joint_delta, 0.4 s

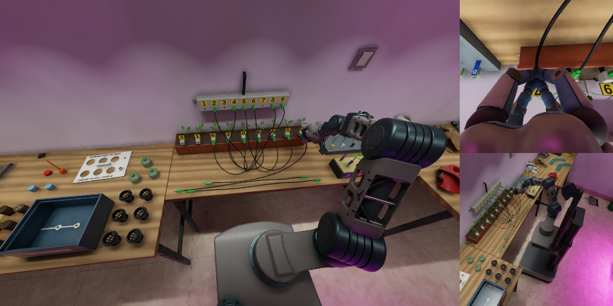R joints 91 -62 28 100 -14 17 -59, 573 -355 128, 59 -5 -80, 63 64 43, 1, tips 0 -12 160, 14 0 160, 0 7 158, -9 0 159. Torso joints 536. Base. Head -8 50. Camera 16 152 724, 64 -9 -77, -14 -99 0

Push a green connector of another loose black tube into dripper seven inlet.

R484512514479502507504499t500534476i454500462m500461466r542500464 B500500500
